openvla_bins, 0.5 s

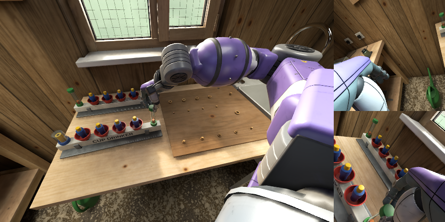R -59 -16 467, 0 72 70, -69 -51 52, 20, tips 15 30 124, 24 64 125, 6 65 125, -10 43 56. L -476 169 15, 0 72 70, 69 50 -52, 96, tips 15 12 123, 21 -106 124, 4 -106 125, -13 -107 122. Base. Head -44 44. Camera 472, 0 -72 -70

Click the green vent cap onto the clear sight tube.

128 128 128 128 128 128 12 128 129 128 127 127 128 128 128 128 128 128 128 128 128 128 128 128 128 255 128 128 128 128 128 128 128 128 128 128 128 128 128 128 128 128 128
